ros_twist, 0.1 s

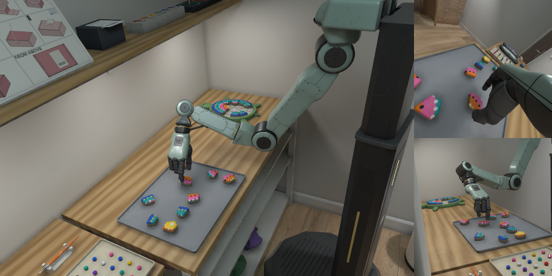R 508 343 61, -1 1 -100, -37 93 1, 38, tips 19 16 149, 20 96 150, 8 52 89, -13 49 79. Base. Camera -294 1056 893, 57 -62 -53, -77 -63 -9

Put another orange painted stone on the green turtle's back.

twist: {linear: {x: -0.002, y: 0.001, z: -0.041}, angular: {x: 0.00, y: 0.00, z: 0.00}}
gripper: {position: 0.037}
thumb: {thumb_x: 0.000, thumb_y: 0.020, thumb_z: 0.000}
index: {index_x: -0.005, index_y: -0.016, index_z: 0.000}
middle: {middle_x: 0.000, middle_y: 0.000, middle_z: 0.000}
ring: {ring_x: 0.000, ring_y: 0.000, ring_z: 0.000}
cmd_vel: {linear: {x: 0.000, y: 0.000}, angular: {z: 0.00}}
